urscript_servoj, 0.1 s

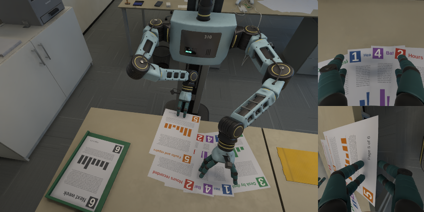R joints 84 12 -122 128 -146 95 134, 346 -37 3, 61 -6 -79, -78 8 -62, 29, tips 18 -23 131, 19 22 131, -19 23 131, -19 -22 131. L joints 87 25 -101 67 -112 55 -37, 684 145 66, 51 -1 -86, 1 -100 2, 112, tips 19 67 131, 19 -67 131, -19 -67 130, -19 67 131. Torso joints 606. Base. Camera 954 -35 790, -62 -14 -77, -20 98 -2
servoj([1.4595, 0.2092, -2.1318, 2.2386, -2.5471, 1.6510, 2.3309]) # right
rq_move(190) # right
set_thumb([0.018, -0.023, 0.131]) # right
set_index([0.019, 0.022, 0.131]) # right
set_middle([-0.019, 0.023, 0.131]) # right
set_ring([-0.019, -0.022, 0.131]) # right
servoj([1.5113, 0.4324, -1.7674, 1.1688, -1.9599, 0.9620, -0.6386]) # left
rq_move(0) # left
set_thumb([0.019, 0.067, 0.131]) # left
set_index([0.019, -0.067, 0.131]) # left
set_middle([-0.019, -0.067, 0.130]) # left
set_ring([-0.019, 0.067, 0.131]) # left
set_torso([0.606])
set_base([0.000, 0.000, 0.0000])

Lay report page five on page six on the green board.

servoj([1.4903, 0.2256, -2.1196, 2.2404, -2.5245, 1.6295, 2.3115]) # right
rq_move(204) # right
set_thumb([0.018, -0.020, 0.131]) # right
set_index([0.019, 0.017, 0.130]) # right
set_middle([-0.019, 0.018, 0.130]) # right
set_ring([-0.019, -0.017, 0.130]) # right
servoj([1.5088, 0.4316, -1.7684, 1.1674, -1.9616, 0.9595, -0.6376]) # left
set_middle([-0.019, -0.066, 0.131]) # left
set_ring([-0.019, 0.067, 0.130]) # left
set_torso([0.608])
